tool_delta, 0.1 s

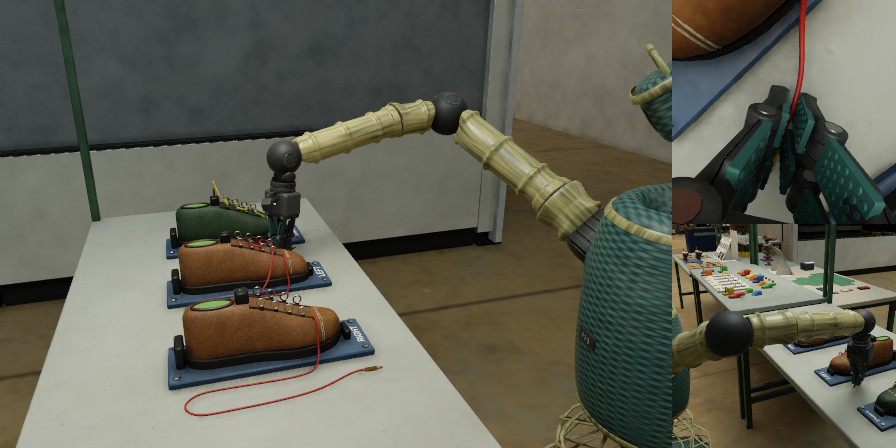R -150 561 1344, -8 99 -10, -74 1 67, 6. Camera 1426, 0 35 94, 100 1 0

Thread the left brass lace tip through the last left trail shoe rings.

R518510475499502526494
